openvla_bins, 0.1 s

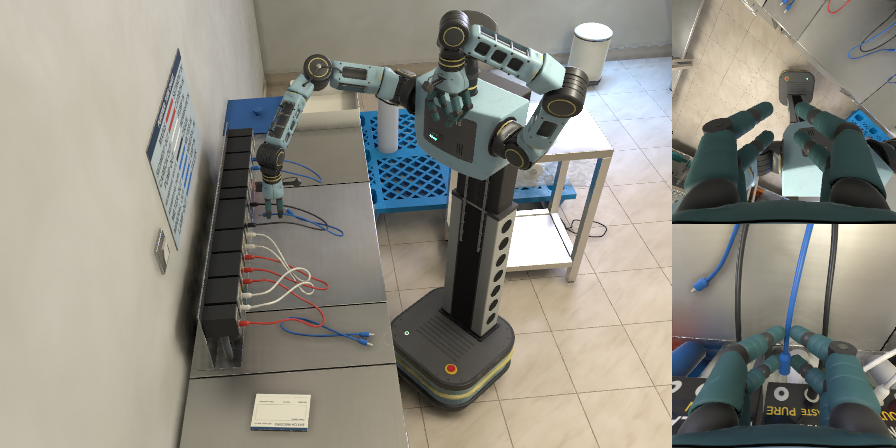R -200 -39 2014, -2 75 66, 15 66 -74, 3, tips 18 -6 132, 19 13 132, -19 14 131, -19 -11 130. L 271 -262 1509, 6 74 67, -65 -48 59, 22, tips 19 19 131, 19 -19 131, -19 -19 131, -19 19 132. Base. Camera 2325, -6 -74 -67

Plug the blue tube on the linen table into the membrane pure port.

128 125 131 128 128 128 0 128 128 128 128 128 128 128 128 128 128 128 128 128 128 128 128 128 128 50 128 128 128 128 128 128 128 128 128 128 128 128 130 131 128
